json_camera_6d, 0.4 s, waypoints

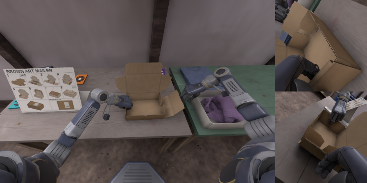R 325 59 661, -12 67 73, -99 -3 -13, 22, tips 15 28 125, 24 66 125, 6 65 125, -10 40 66, -21 39 60. L -77 111 679, -2 40 92, -100 5 -4, 6, tips 14 -35 124, 23 -56 124, 7 -56 124, -10 -43 54, -22 -42 51. Base. Head 0 48. Camera 622, 0 -67 -75
{"right": {"position": [0.325, 0.059, 0.661], "rotation": [0.064, 0.741, -0.668, -0.991, -0.033, -0.131], "gripper": 0.022, "thumb": [0.015, 0.028, 0.125], "index": [0.024, 0.066, 0.125], "middle": [0.006, 0.065, 0.125], "ring": [-0.010, 0.040, 0.066], "little": [-0.021, 0.039, 0.060]}, "left": {"position": [-0.077, 0.111, 0.679], "rotation": [0.066, 0.916, -0.395, -0.998, 0.053, -0.043], "gripper": 0.006, "thumb": [0.014, -0.035, 0.124], "index": [0.023, -0.056, 0.124], "middle": [0.007, -0.056, 0.124], "ring": [-0.010, -0.043, 0.054], "little": [-0.022, -0.042, 0.051]}, "base": [0.000, 0.000, 0.000], "head": [0.000, 0.839]}

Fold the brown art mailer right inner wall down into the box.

{"right": {"position": [0.255, 0.046, 0.632], "rotation": [0.053, 0.738, -0.672, -0.954, -0.161, -0.252], "gripper": 0.046, "thumb": [0.015, 0.017, 0.125], "index": [0.024, 0.076, 0.125], "middle": [0.006, 0.080, 0.125], "ring": [-0.010, 0.040, 0.066], "little": [-0.021, 0.039, 0.059]}, "left": {"position": [-0.077, 0.113, 0.681], "rotation": [0.065, 0.911, -0.408, -0.998, 0.055, -0.037], "gripper": 0.000, "thumb": [0.018, -0.046, 0.121], "index": [0.023, -0.054, 0.123], "middle": [0.006, -0.053, 0.123], "ring": [-0.010, -0.043, 0.055], "little": [-0.022, -0.042, 0.051]}, "base": [0.000, 0.000, -0.001], "head": [-0.002, 0.838]}
